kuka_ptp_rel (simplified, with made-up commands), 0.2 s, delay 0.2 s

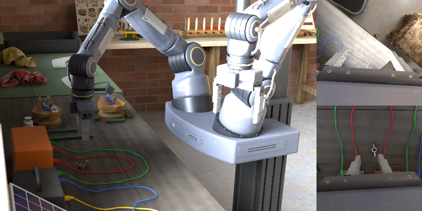R joints -12 53 10 83 -33 57 44, 521 -50 111, -1 -1 -100, 6 100 -1, 44. L joints 7 -14 -18 114 -24 72 4, 260 402 286, 0 0 -100, -39 92 0, 110. Torso joints 525. Base. Camera 1042 1470 695, -44 -85 -29, -89 45 3

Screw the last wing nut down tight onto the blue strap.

R: PTP_REL {A1 0.10, A2 1.51, A3 -0.33, A4 -0.23, A5 -0.60, A6 -1.32, A7 -0.69}
